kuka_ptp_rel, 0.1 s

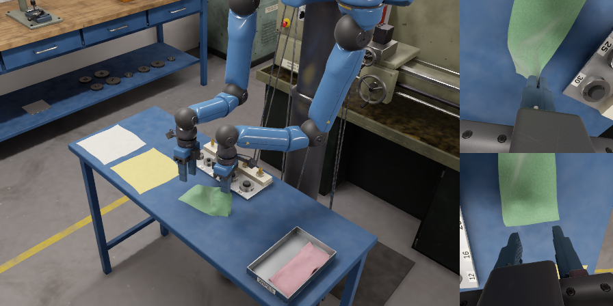R joints -8 1 106 5 -100 -90, 485 -144 86, 9 10 -99, 98 15 11, 43. L joints -30 8 99 0 -106 -45, 457 12 93, -1 0 -100, -97 -25 1, 2. Torso joints 796. Base. Camera 1381 792 1141, -62 -51 -59, -65 76 3

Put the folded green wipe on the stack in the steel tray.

R: PTP_REL {A1 0.28, A2 -2.25, A3 1.67, A4 1.26, A5 2.72, A6 2.06}
R: GRIP(49.5)
L: GRIP(0.0)
